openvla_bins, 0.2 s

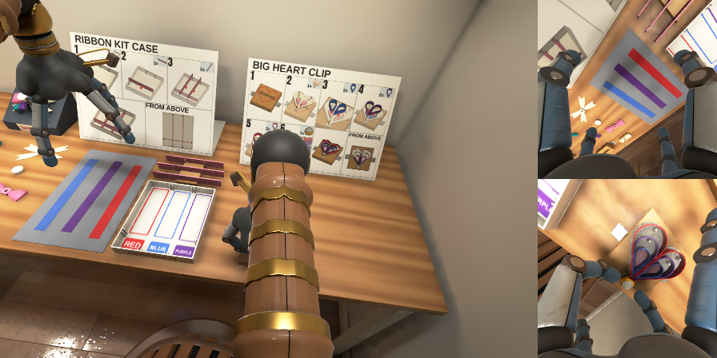R -10 162 557, -9 67 74, 99 15 -2, 39, tips 0 -29 163, 144 0 159, 0 30 163, -140 0 163. L -437 -120 611, -8 67 74, 98 20 -7, 195, tips 0 110 179, 110 0 179, 0 -110 179, -110 0 179. Camera 569, 8 -67 -74

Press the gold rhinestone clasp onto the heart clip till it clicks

129 113 113 128 128 128 52 128 128 128 128 128 128 128 128 128 129 128 129 128 128 128 128 128 128 255 128 128 128 128 128 128 128 128 128 128 128 128
